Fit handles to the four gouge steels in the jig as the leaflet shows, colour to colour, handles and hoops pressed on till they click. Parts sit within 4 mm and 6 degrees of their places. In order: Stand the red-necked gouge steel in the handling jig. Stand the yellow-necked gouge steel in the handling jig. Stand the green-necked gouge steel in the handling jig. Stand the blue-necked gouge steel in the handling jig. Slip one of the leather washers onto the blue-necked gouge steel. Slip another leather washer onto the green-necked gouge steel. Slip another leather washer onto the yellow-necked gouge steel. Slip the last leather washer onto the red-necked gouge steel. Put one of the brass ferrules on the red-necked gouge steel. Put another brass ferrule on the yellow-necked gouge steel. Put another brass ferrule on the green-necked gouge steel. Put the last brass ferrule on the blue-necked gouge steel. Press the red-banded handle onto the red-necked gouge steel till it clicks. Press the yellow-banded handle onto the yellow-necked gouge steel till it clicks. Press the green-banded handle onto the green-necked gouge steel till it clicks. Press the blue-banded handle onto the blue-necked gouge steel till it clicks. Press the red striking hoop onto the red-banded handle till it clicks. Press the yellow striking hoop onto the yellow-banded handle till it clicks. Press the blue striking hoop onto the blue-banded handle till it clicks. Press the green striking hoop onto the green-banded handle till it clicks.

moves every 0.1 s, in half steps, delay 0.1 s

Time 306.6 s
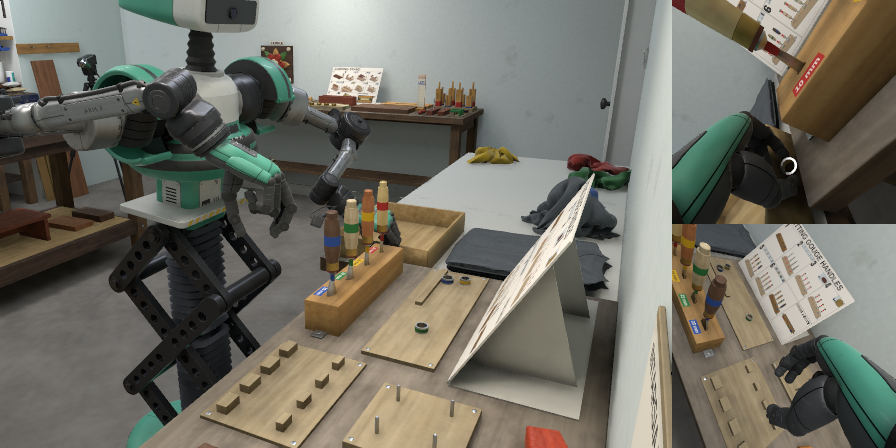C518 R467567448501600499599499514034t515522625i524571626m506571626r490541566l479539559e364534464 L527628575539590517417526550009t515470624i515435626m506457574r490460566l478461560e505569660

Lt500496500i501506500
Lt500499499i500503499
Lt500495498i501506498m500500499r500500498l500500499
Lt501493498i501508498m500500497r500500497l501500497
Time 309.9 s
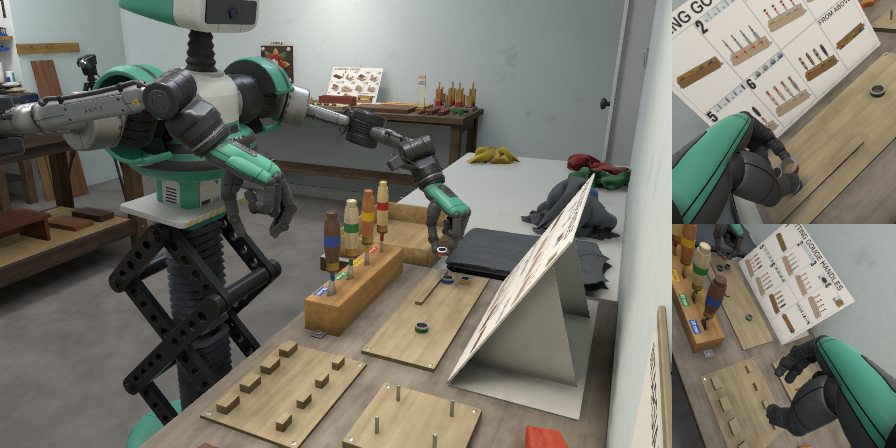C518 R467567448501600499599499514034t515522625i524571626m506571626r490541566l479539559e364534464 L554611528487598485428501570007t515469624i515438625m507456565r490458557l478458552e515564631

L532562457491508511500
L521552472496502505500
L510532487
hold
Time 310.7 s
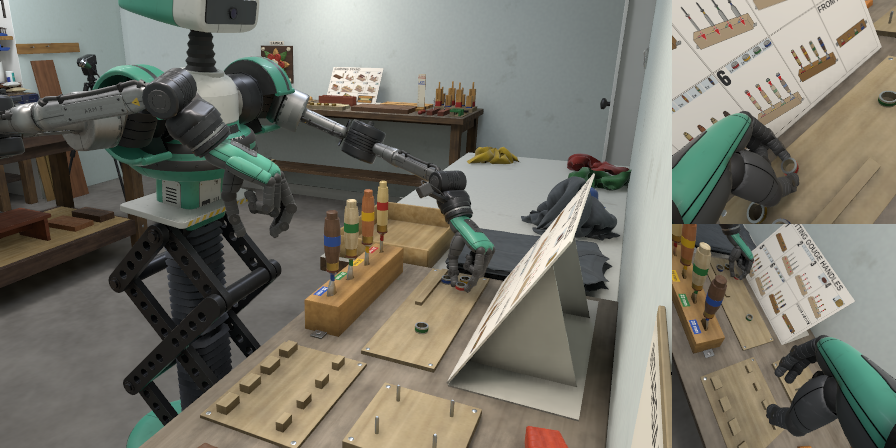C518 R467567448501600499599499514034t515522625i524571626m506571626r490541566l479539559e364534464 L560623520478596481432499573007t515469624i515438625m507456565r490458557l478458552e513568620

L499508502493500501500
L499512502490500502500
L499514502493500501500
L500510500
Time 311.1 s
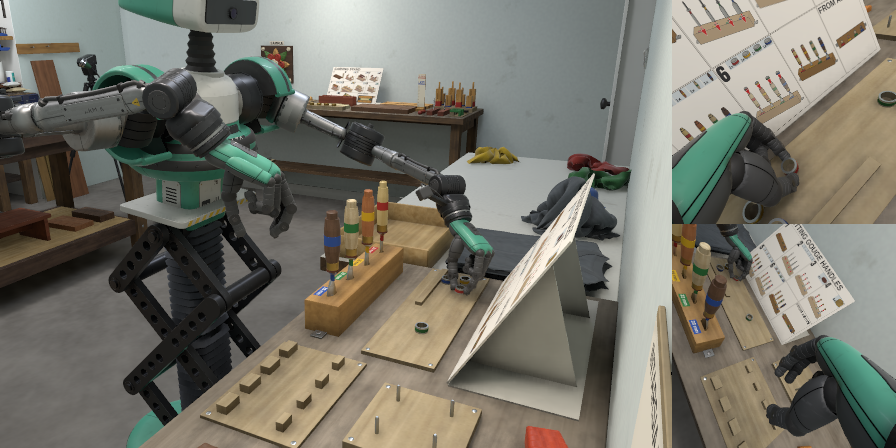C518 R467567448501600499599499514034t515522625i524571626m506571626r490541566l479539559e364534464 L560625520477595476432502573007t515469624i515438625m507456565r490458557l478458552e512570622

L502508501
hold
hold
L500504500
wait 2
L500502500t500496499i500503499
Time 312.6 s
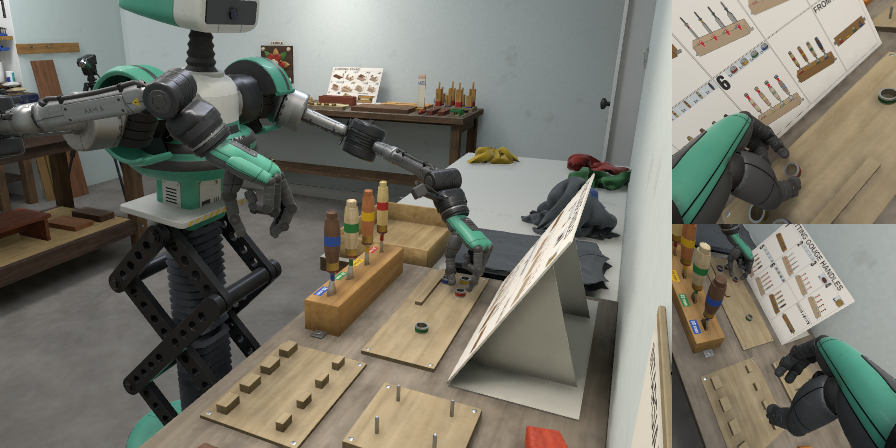C518 R467567448501600499599499514034t515522625i524571626m506571626r490541566l479539559e364534464 L559621519488598487432501573017t516476624i515430626m507457567r490459560l478460554e514565621

L495478496526500474500m499500506l500500502
L496488498518498484500r500500502l500500502
L498496499m500500502r500500502
L500498500m500499502l500500502
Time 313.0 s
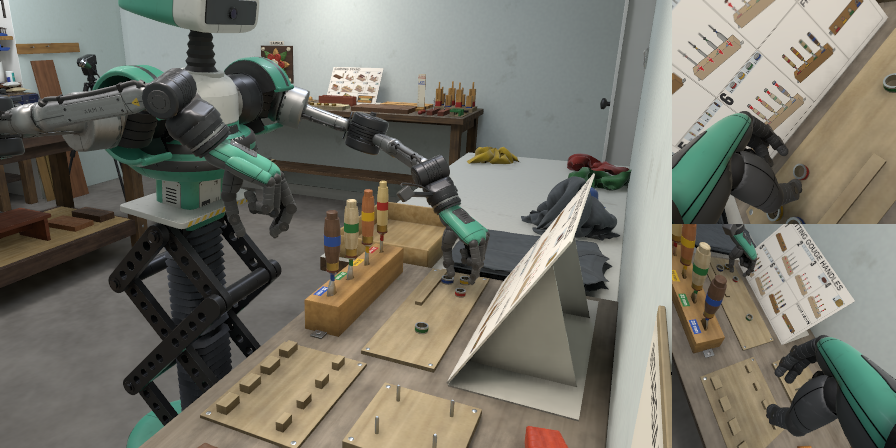C518 R467567448501600499599499514034t515522625i524571626m506571626r490541566l479539559e364534464 L559618519501600500431500573019t516477624i515429626m506457573r491459562l479461557e515562617

Lr500500502l500500502
Lt499500500
Lt499504501i500495501m500500505r500500502
Lt499514502i502486502m499499519r500501501
Lt500526501i505474500m498471544r500501501
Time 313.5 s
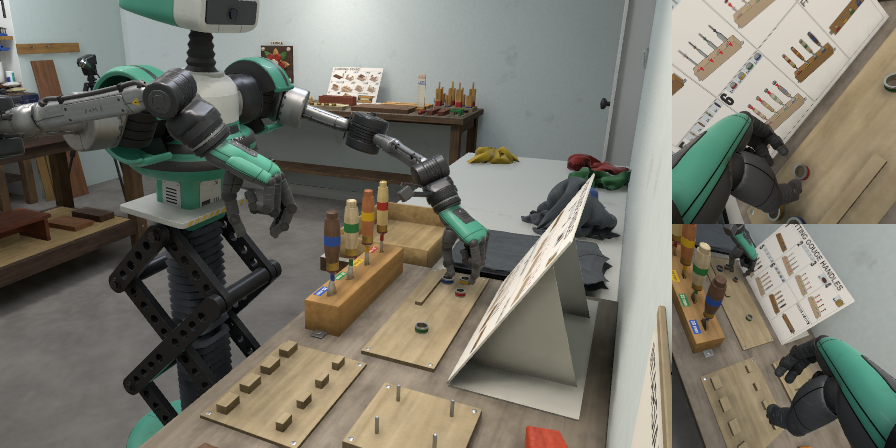C518 R467567448501600499599499514034t515522625i524571626m506571626r490541566l479539559e364534464 L559617519500600500431500573023t515480625i515425626m506457577r491459565l478461559e515562617

Lt500529498i504475498m498445544l501500501
Lt501520497i506481497m501447527
Lm502465506l500500501
Lm502485500
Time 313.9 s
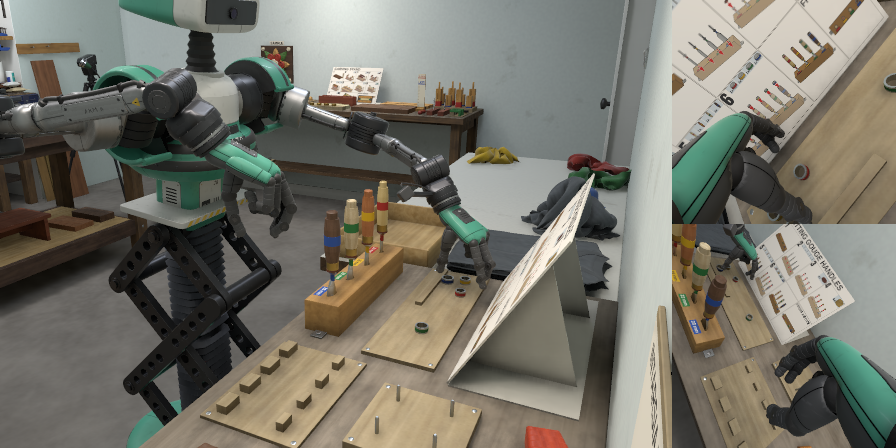C518 R467567448501600499599499514034t515522625i524571626m506571626r490541566l479539559e364534464 L559618519500600500431500573095t515510624i522395625m505404626r491460565l479461559e515562617

Lm501493499
Lt500498501i501503501m500503500
L500498500t500492501i500509501m500510500
L500494500t500489501i500511500m500512500
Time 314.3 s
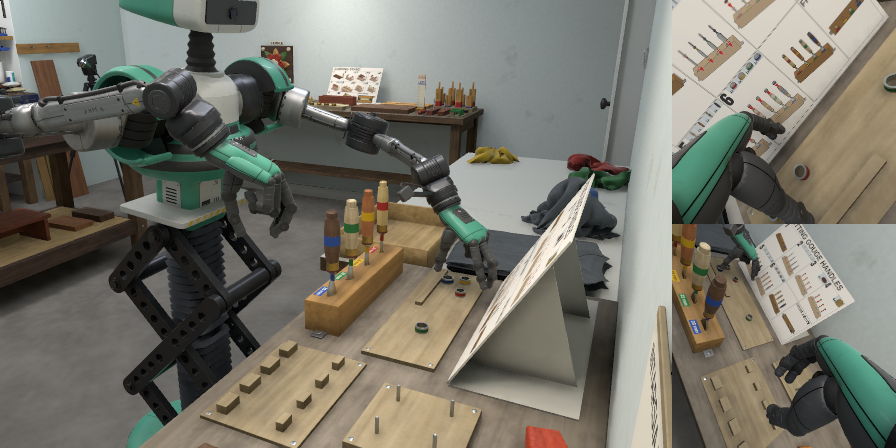C518 R467567448501600499599499514034t515522625i524571626m506571626r490541566l479539559e364534464 L559618519500600500431500573096t515511624i524398625m506397625r491460565l478461560e515562617

L500490500t500487501i500509500m500511500
L500488500500502500500i500509499m500512500
L499488502i500511500m500512500
L499488502t499497498i500511500m500512500
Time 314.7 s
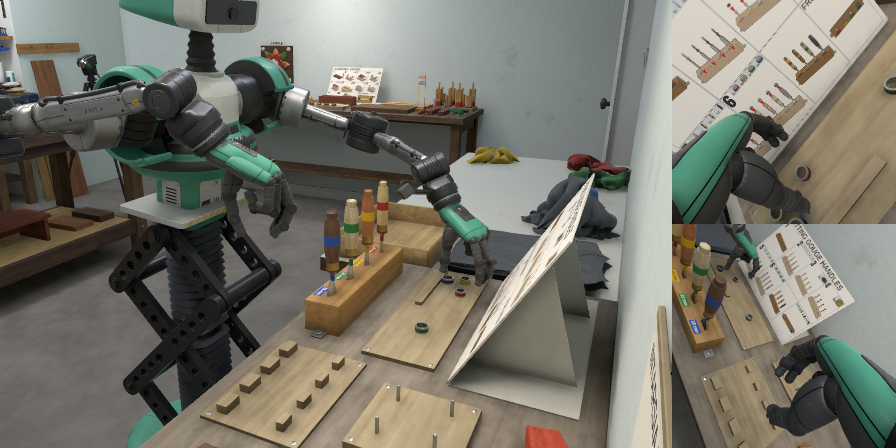C518 R467567448501600499599499514034t515522625i524571626m506571626r490541566l479539559e364534464 L559616519501600500432500573068t516496626i523412625m506413626r491460565l478461560e515561618

L500488500t499493499i500512500m500512500
L500490500t500491500i500512500m500511500
Lt500489500i500505500m500505500
L500500500t500489500i500505500m500504500
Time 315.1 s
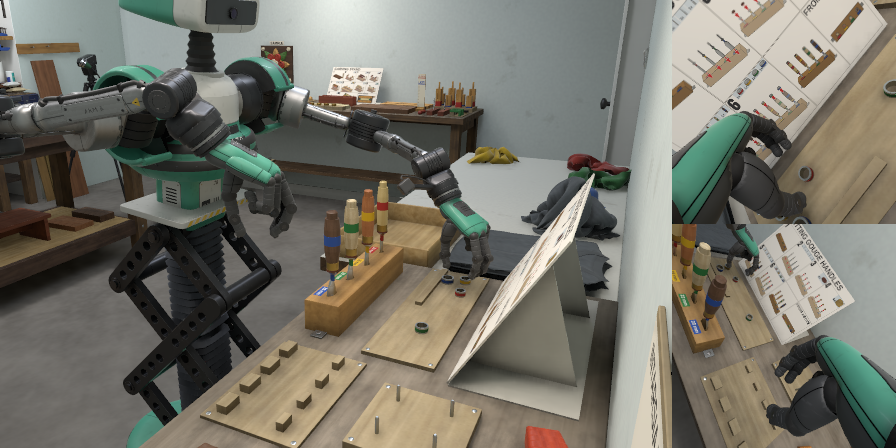C518 R467567448501600499599499514034t515522625i524571626m506571626r490541566l479539559e364534464 L559614519500600500432500573045t515488625i523427626m506428626r491460565l478461560e515560618

L500506500t500490500
L500510500t501493499i500507499m500506499l500500499
L500512500t500499500i500501500m500500499l501500500
L499512502t500499500m500499500
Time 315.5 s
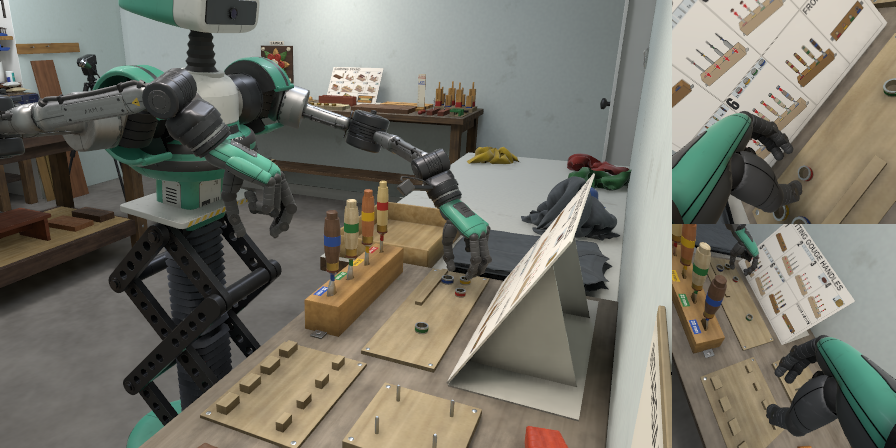C518 R467567448501600499599499514034t515522625i524571626m506571626r490541566l479539559e364534464 L559615519500600500432500573029t515477624i523433625m506433625r491460565l478461559e515561618

L499512502
L502510501
L500506500
L500504500
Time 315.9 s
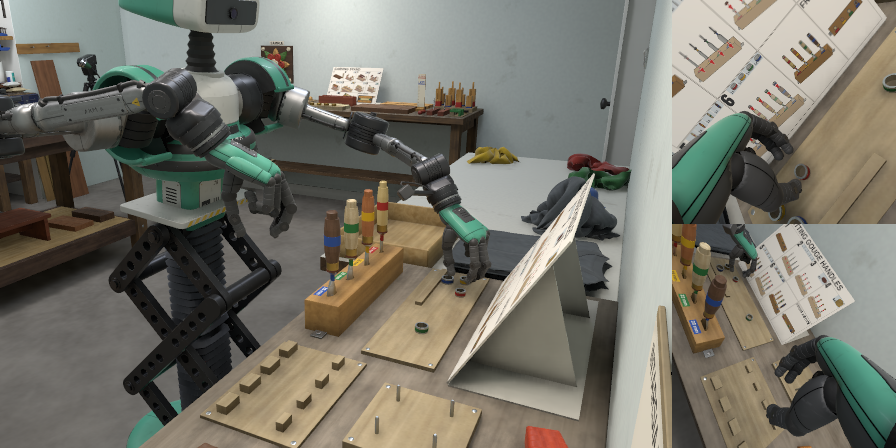C518 R467567448501600499599499514034t515522625i524571626m506571626r490541566l479539559e364534464 L560617519500600500432500573031t515477624i523431626m506430625r491460565l479461560e515562617

L500502500
hold
hold
L500518500
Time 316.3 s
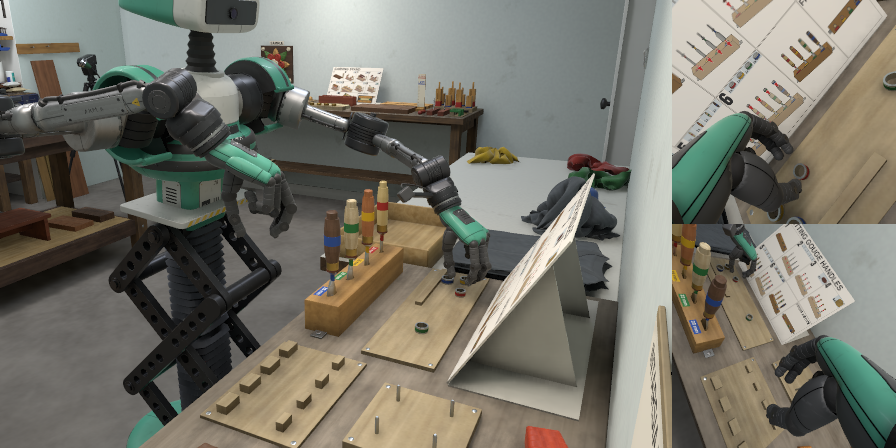C518 R467567448501600499599499514034t515522625i524571626m506571626r490541566l479539559e364534464 L560618519500600500432500573031t515477624i523431626m506430625r491460565l479461560e515562617

L500534500503500499500
L497538501
L497528501500500500500
L499516502
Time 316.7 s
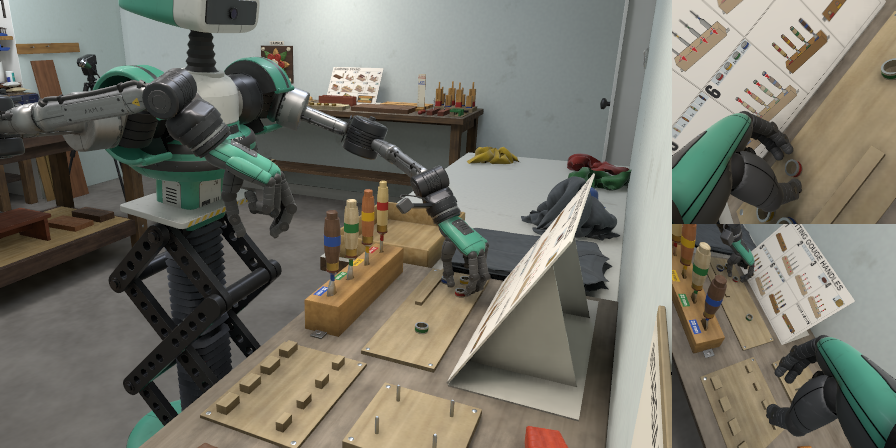C518 R467567448501600499599499514034t515522625i524571626m506571626r490541566l479539559e364534464 L559625519500600501432500573031t515477624i523431626m506430625r491460565l479461560e513565616

hold
L500500500
hold
Lt500497500i500503500m500503500
Lt500495500i500506500m500505500
L502500501t500495500m500505500
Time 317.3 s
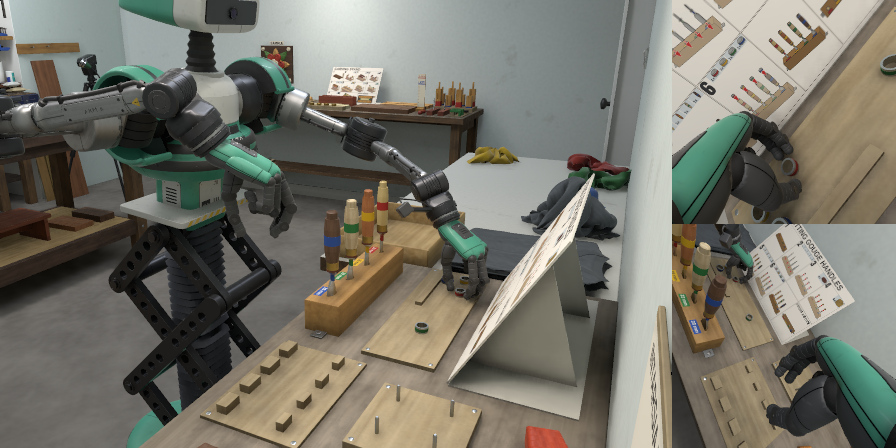C518 R467567448501600499599499514034t515522625i524571626m506571626r490541566l479539559e364534464 L559626519500600501432500573028t515475624i523432626m506432625r491460565l479461560e513565616

Lt500495500i500506500m500505500
Lt500495500m500505500
hold
Lt501488497i499507498m500505498l500500499
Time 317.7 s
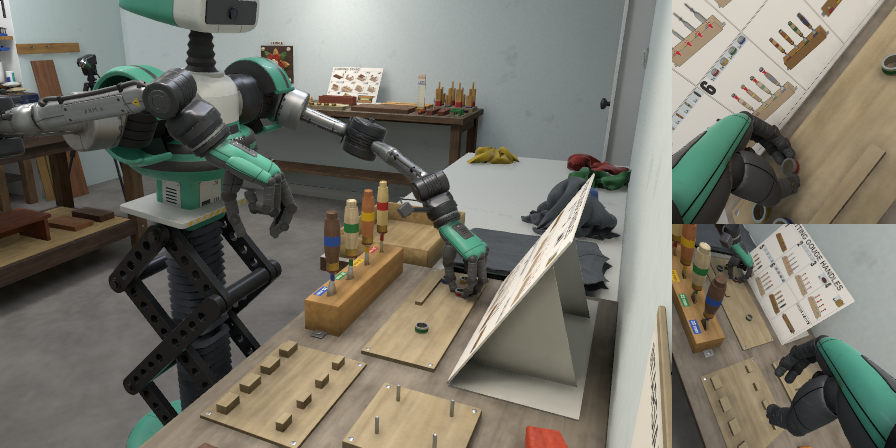C518 R467567448501600499599499514034t515522625i524571626m506571626r490541566l479539559e364534464 L560626519500600501432500573016t515470625i524438626m506439625r491460565l479461560e513565616

Lt502479492i498512495m500509495r500500497l500500497
L500496500t502481493i498511496
L497476501t501484494m499508497r500500497l501500497
L495452502t501485495i499510497m499507498r500500497l501500498e510476511
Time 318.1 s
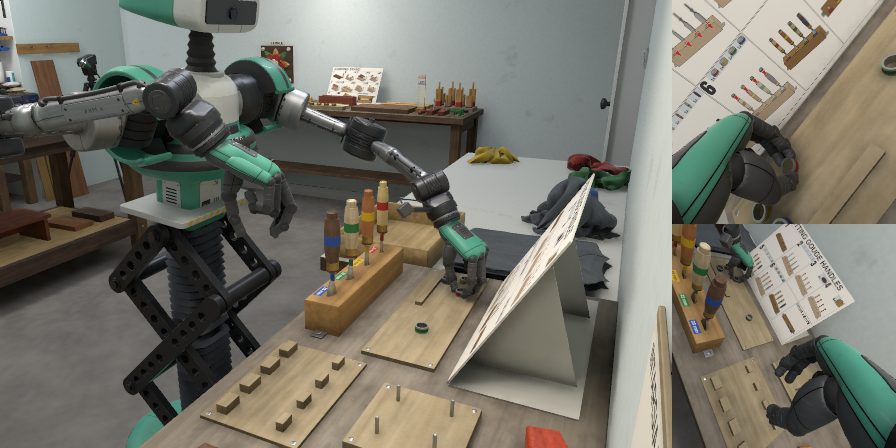C518 R467567448501600499599499514034t515522625i524571626m506571626r490541566l479539559e364534464 L559625519500600501432500573012t515467624i523439625m507440624r491460563l479461557e514565616

L484424511t501489497i499508498m500505499l500500498e515466526
L473402521r499500497l500500498e516462539
L462394532t501490497m500504498r499500497l500500498e514462548
L452396536i499507498l500499498e512464549
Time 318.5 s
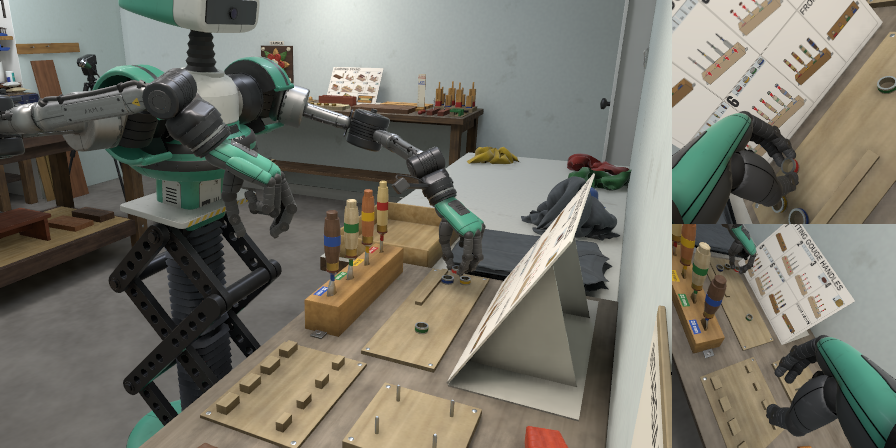C518 R467567448501600500599499514034t515522625i524571626m506571626r490541566l479539559e364534464 L556608522501600500432500573013t515468624i524440626m507440625r490461560l479461554e517557624

L446400540t501490497i499506498r500499498l500499498e510464548
L443404541t501491498m500503499e507464544
L440406544r500499499l500499499
L435408548t501492498r500498499l500499499
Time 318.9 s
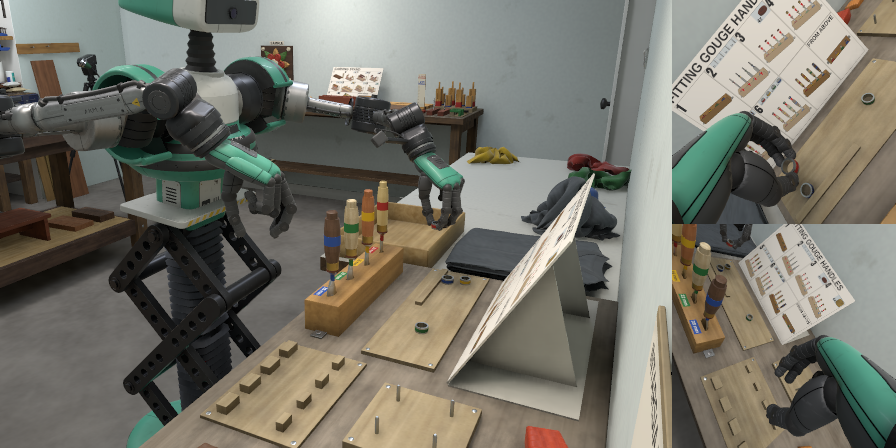C518 R467567448501600500599499514034t515522625i524571626m506571626r490541566l479539559e364534464 L544587531501600500432501573013t515469624i524440626m506440625r490460557l479460552e518550634

L432414551i499505499
L431420553t502493498m500502499
L429438552
L433460549t501494499i499504499r500499501l500500501e495478537
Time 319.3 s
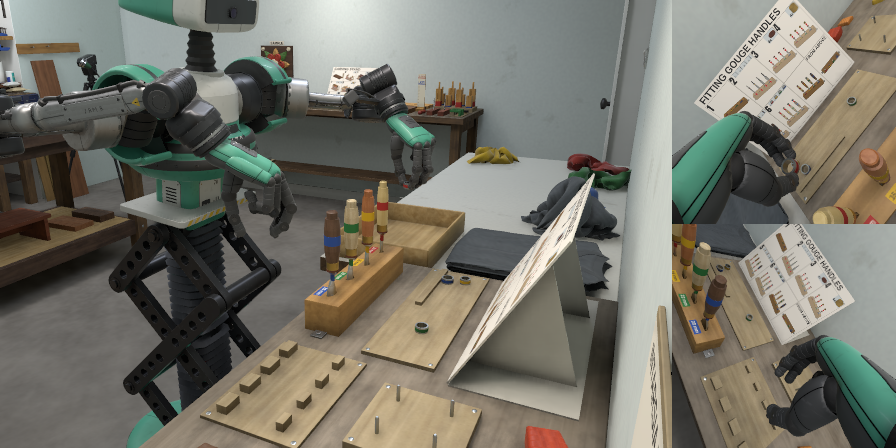C518 R467567448501600500599499514034t515522625i524571626m506571626r490541566l479539559e364534464 L530570541501600500432501573013t515469624i524440626m506440625r490458556l478459551e518544643

L452494536t501495499m500501500r500500502
L473520521l501501502
L490522509t501496499r500501502l501501502
L497508501i499503499m500501500r500501502l501501502
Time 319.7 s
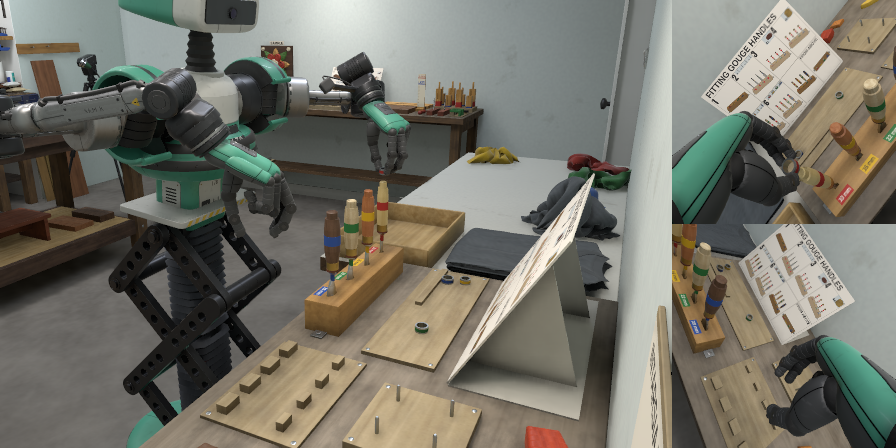C518 R467567448501600499599499514034t515522625i524571626m506571626r490541566l479539559e364534464 L521570548501600500432500573014t516469624i524440626m506440625r490458558l478459553e517544648

Lt500497500r500500503l500500502
Li500503499m500500499r500500503l500500502
L500500500t500498499i500502499l500500502
L502504501499500502500r500501502l500501502
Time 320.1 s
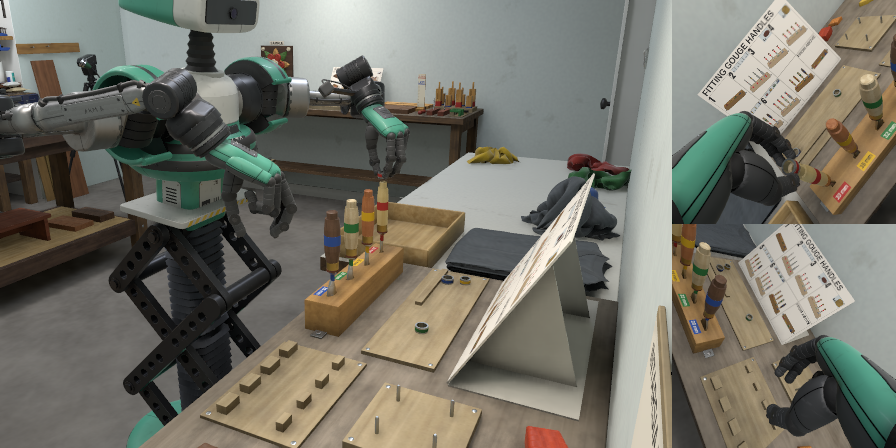C518 R467567448501600499599499514034t515522625i524571626m506571626r490541566l479539559e364534464 L521570548500600500432500573015t515470625i524440626m506440625r490459562l478460556e517544648

L502510501498500504500
L502512501t501494499i499503499m500501500
L502512501t501490497i499506498m500503499r499500499l501500499
L500510500t502484495i499508497m499506498r499500498l501499498
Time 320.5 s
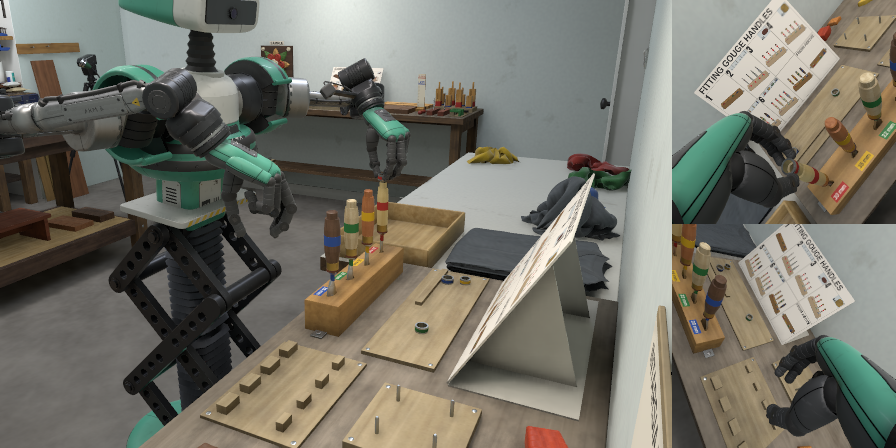C518 R467567448501600499599499514034t515522625i524571626m506571626r490541566l479539559e364534464 L521572548499600500432499573014t515469624i524440626m506440625r490460563l478461557e516545648

L499510502t502484495i498509497m499507498r500500497
Ll501499498
L500502500t502486496m500506498r500499497l500499498
Li499509497m500505498l500500498
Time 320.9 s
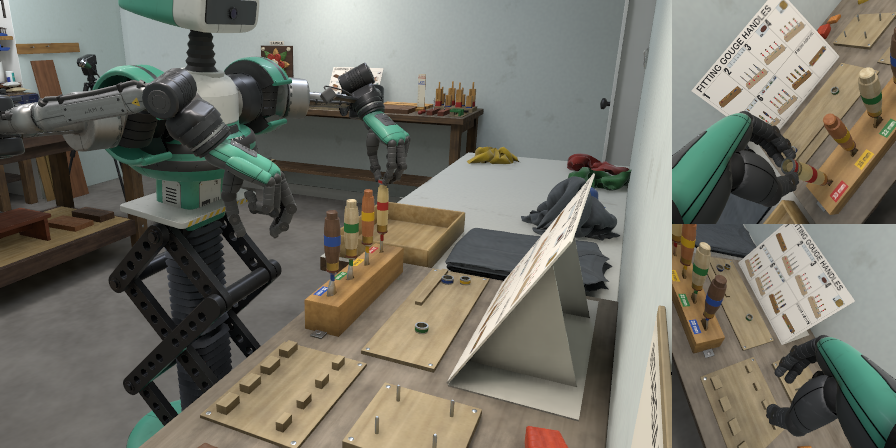C518 R467567448501600499599499514034t515522625i524571626m506571626r490541566l479539559e364534464 L521574548499600500432499573012t516468624i523440625m506441625r490460560l479460554e516546649

Lt501487496m500504498r500499497l500500498
Lt501489497i499508498l500499498
L500500500t500494499i499504499m500502499r500500499l500500499
L500506500t500499500i499500500m500501500r500500501l500500501
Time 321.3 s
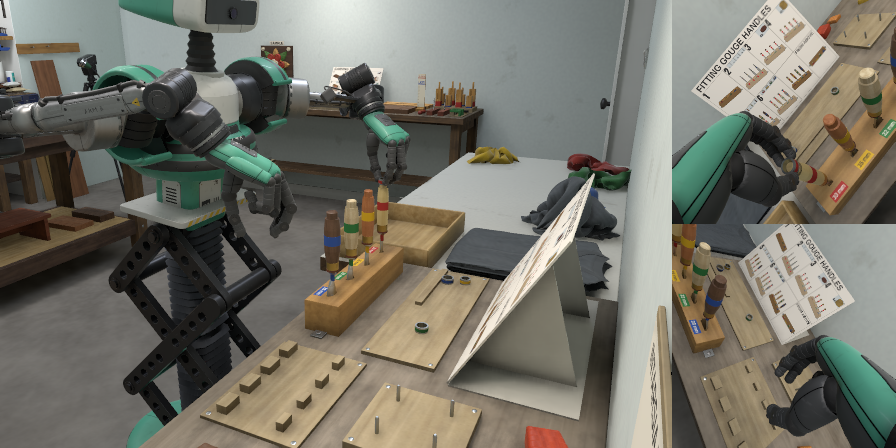C518 R467567448501600499599499514034t515522625i524571626m506571626r490541566l479539559e364534464 L521574548499600500432499573013t515468624i524440626m506441625r490458557l478459552e516546649

L499508502t500501500i500499500m500499500
L499502502i500498500m500498500
L500496500t500501500i500498500m500498500
Lt500501500m500498500
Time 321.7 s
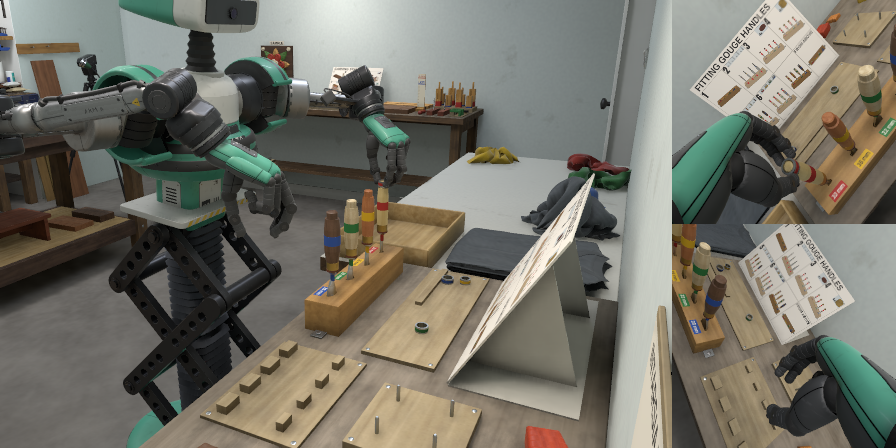C518 R467567448501600499599499514034t515522625i524571626m506571626r490541566l479539559e364534464 L521575548499600500432499573017t515470624i524438626m506439625r490459558l478459553e516546649

hold
Li500498500m500498500r500500502l500500501
Lm500498500
Lt500495500i500506499m500505500r500501507l501502506
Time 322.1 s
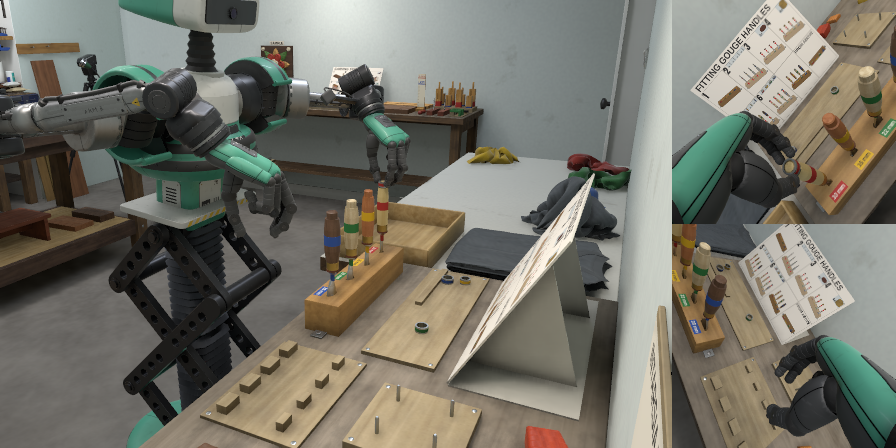C518 R467567448501600499599499514034t515522625i524571626m506571626r490541566l479539559e364534464 L521575548499600500432499573020t515471624i524435626m506436625r490459560l478459554e516546649

Lm500505500l501502506
Lt500495500m500505500
Lt501487496i499505498m500504498r500500501l500500501
Lt503473489i498511495m500510494r500500497l500500498
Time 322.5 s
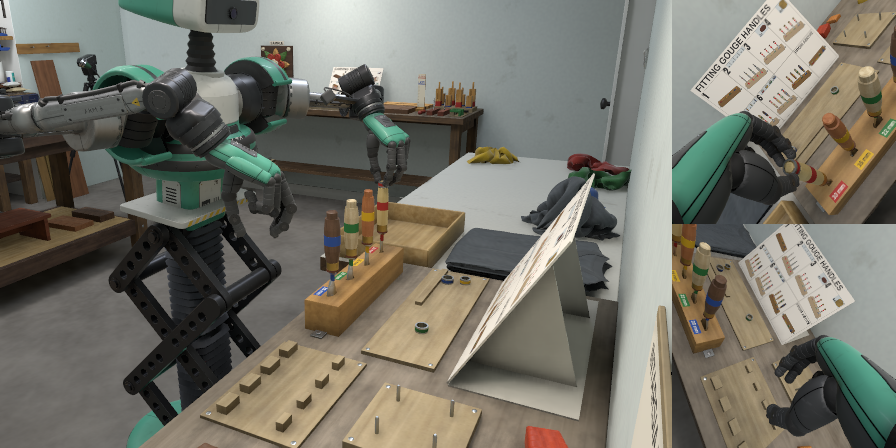C518 R467567448501600499599499514034t515522625i524571626m506571626r490541566l479539559e364534464 L521575548499600500432499573013t515468625i524439625m506440625r490460565l479461559e516546649

Lt504467485i497515494m499514492l501500497
L500502500t504470486r500500497
L500510500t503472487m500513493r500500497l501499497
L500518500t503480492i497514495m501510495
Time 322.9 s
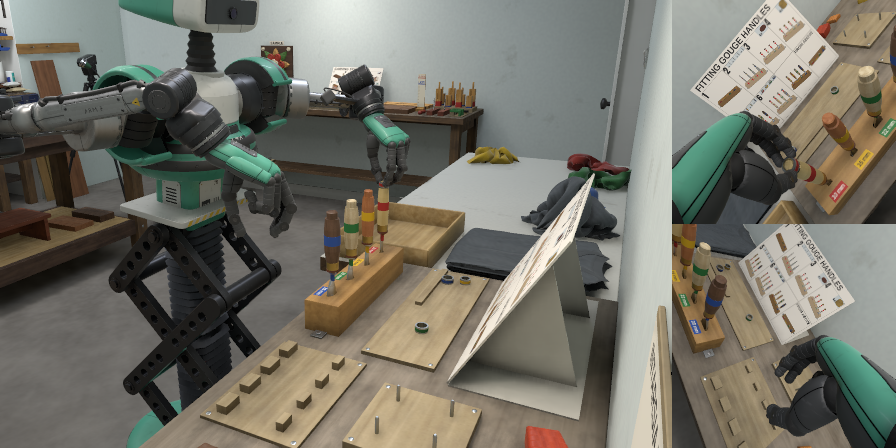C518 R467567448501600499599499514034t515522625i524571626m506571626r490541566l479539559e364534464 L521575548499600499432500573010t515465623i525439625m505440624r490460562l479461556e516547649

L498524499t503478491i497515495m500511495r500500497l500500498
L498526499t503474489i496516494m499512495r500500497l500500498
L500522500t504469486i496518493m500513494l500500498
R503500499 L502514501m500510496r499499498l500499498
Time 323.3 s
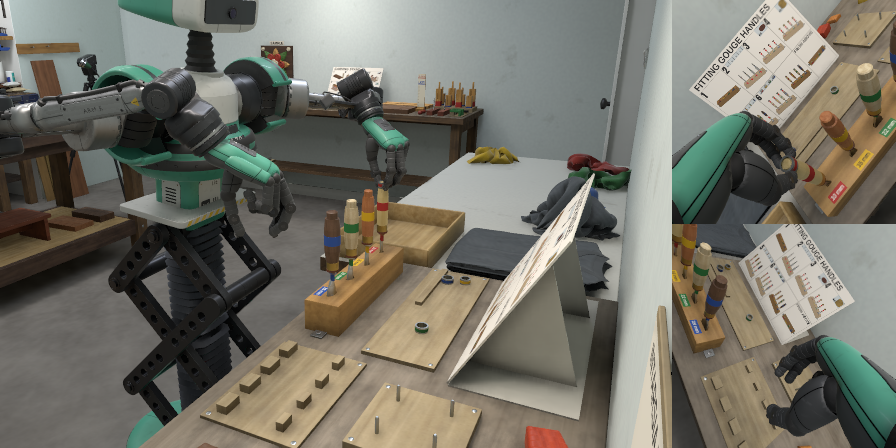C518 R467567448501600499599499514034t515522625i524571626m506571626r490541566l479539559e364534464 L521576548500600499432501573010t515466624i524439625m505443623r491460558l479460553e516547649

L502506501t505469485i497519492
L500500500t504469485i496519492r500499499l500499499
hold
Lt504471487r500499499l500499499
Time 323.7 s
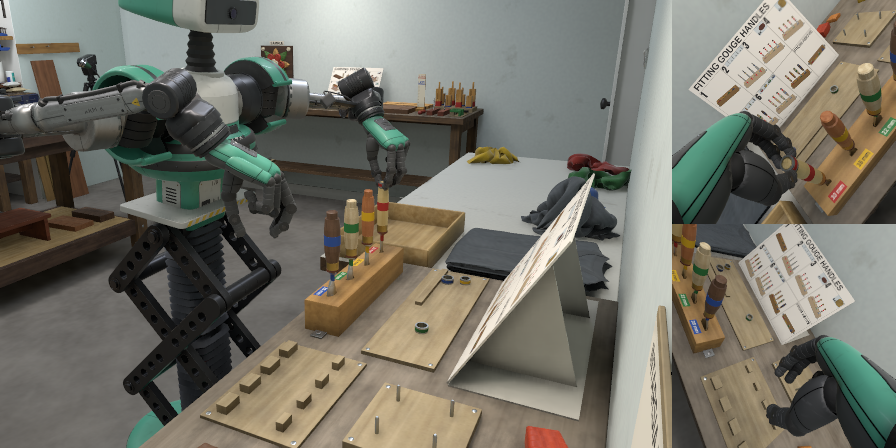C518 R467567448501600499599499514034t515522625i524571626m506571626r490541566l479539559e364534464 L521576548499600500432500573009t515465623i524438625m505443623r490459557l479459552e516547649

hold
L500502500t504472487i497519492m501509496r499499499
L500498500
L500490500t504473488i496518493m501508497r500499499
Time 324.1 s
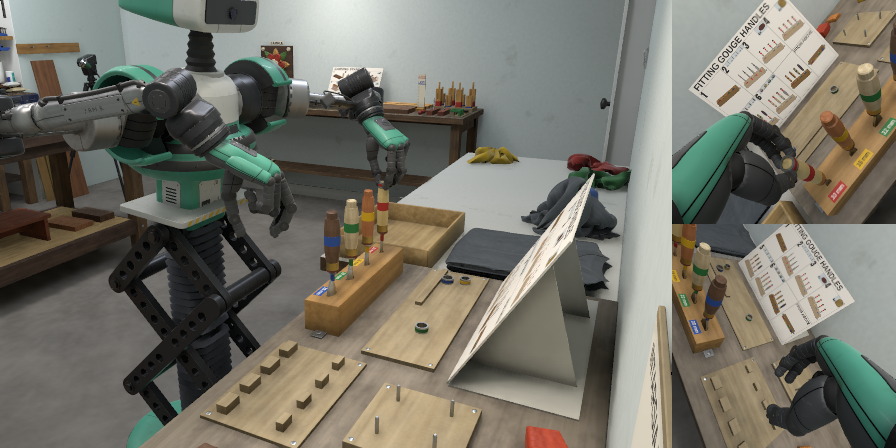C518 R467567448501600499599499514034t515522625i524571626m506571626r490541566l479539559e364534464 L521576548499600500432500573009t515465623i525439625m506442624r490458556l478458551e516547649

L500482500t504476490i496516494m500507497
L500478500t503483494i496513495m500504498
L500482500
L500490500t502485495m500503499
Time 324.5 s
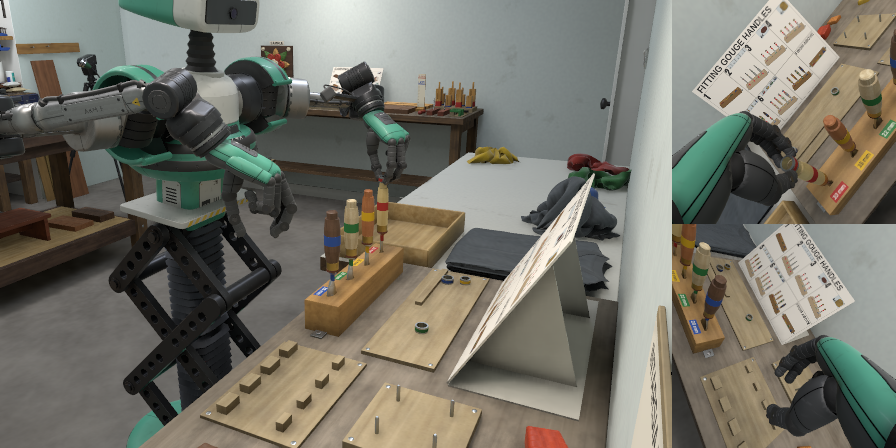C518 R467567448501600499599499514034t515522625i524571626m506571626r490541566l479539559e364534464 L521572548499600500432500573011t515466624i524438626m506442624r490457556l478458551e516546648

Lt502482494m500504499
Lt503480492i498515494m500505498
Lt503479492m500506498
L500498500i497516494
